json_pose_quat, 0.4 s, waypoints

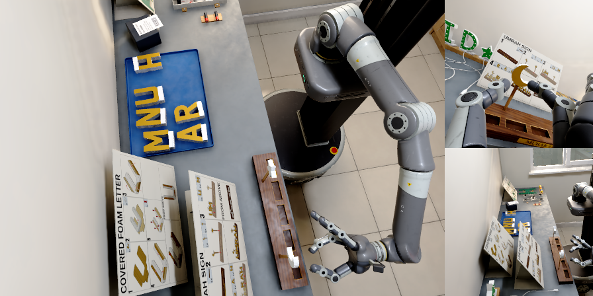R 280 703 172, 100 -5 6, -7 -91 40, 33, tips 0 -29 176, 30 124 157, 0 27 178, -30 125 157. Base. Camera 562 663 1125, -6 -35 -94, -99 15 0
{"arm": {"position": [0.280, 0.703, 0.172], "rotation": [0.167, 0.673, 0.126, 0.710], "gripper": 0.033, "thumb": [0.000, -0.029, 0.176], "index": [0.030, 0.124, 0.157], "middle": [0.000, 0.027, 0.178], "ring": [-0.030, 0.125, 0.157]}, "base": [0.000, 0.000, 0.000]}

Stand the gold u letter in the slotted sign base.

{"arm": {"position": [0.279, 0.696, 0.217], "rotation": [0.163, 0.694, 0.125, 0.690], "gripper": 0.024, "thumb": [0.000, -0.024, 0.175], "index": [0.030, 0.122, 0.159], "middle": [0.000, 0.021, 0.176], "ring": [-0.030, 0.123, 0.158]}}
